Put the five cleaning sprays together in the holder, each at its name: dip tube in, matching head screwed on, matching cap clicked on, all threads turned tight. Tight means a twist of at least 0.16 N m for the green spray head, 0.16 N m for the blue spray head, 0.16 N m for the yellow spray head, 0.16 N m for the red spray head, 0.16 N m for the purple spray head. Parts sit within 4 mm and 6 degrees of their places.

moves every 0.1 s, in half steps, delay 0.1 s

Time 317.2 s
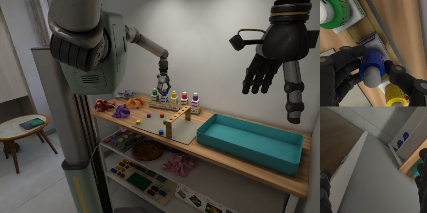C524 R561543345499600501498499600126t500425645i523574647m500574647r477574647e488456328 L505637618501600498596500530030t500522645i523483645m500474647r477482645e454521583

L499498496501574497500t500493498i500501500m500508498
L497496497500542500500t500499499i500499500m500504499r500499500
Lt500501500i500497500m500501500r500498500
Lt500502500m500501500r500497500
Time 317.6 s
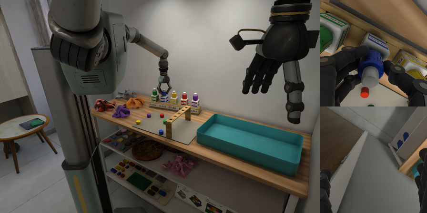C524 R561543345499600501498499600126t500425645i523574647m500574647r477574647e488456328 L505637617501600498600499495031t500522645i523484645m500473647r477483645e454521583

Lt500502500i500497500m500499500
Li500497500r500497501
Lt500504501i500496501m500497500r500496501
Lt500507500i500492501m500495500r500492501
Li500492501r500492501
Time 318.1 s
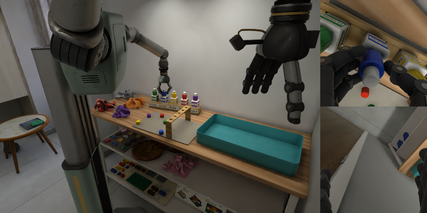C524 R561543345499600501498499600126t500425645i523574647m500574647r477574647e488456328 L505636617501600498600499495037t500525645i523479646m500471647r477479646e454521583

Li500493501m500498500
Lm500501500
Lm500502499r500498500
Lm500503499
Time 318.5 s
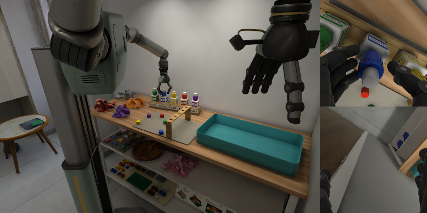C524 R561543345499600501498499600126t500425645i523574647m500574647r477574647e488456328 L505636617501600498600499495043t500531645i523471647m500470647r477471646e454521583

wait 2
L497498499502472499500
L496498499500442500500
L495498497500416500500
L495498497500402500500
